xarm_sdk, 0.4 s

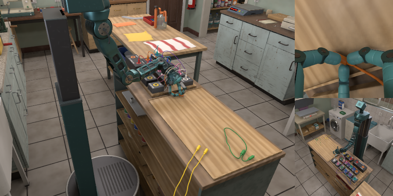R 551 -50 895, 26 -37 -90, -34 83 -44, 13, tips 0 -14 136, 13 7 136, -13 8 137. Base. Camera -169 -1163 1717, 34 77 -54, 92 -40 1
arm.set_servo_cartesian([551.0, -50.4, 894.7, -154.0, 5.0, -155.1])
arm.set_gripper_position(73)
arm.move_thumb(0.0, -14.4, 136.1)
arm.move_index(12.6, 7.3, 136.4)
arm.move_middle(-13.0, 7.5, 137.0)
base.move(0.0, 0.0, 0.0)

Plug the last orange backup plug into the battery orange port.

arm.set_servo_cartesian([555.7, -65.9, 891.5, -152.2, 0.3, -159.2])
arm.set_gripper_position(79)
arm.move_thumb(0.0, -15.0, 136.8)
arm.move_index(13.1, 7.4, 136.7)
arm.move_middle(-13.5, 7.6, 137.3)
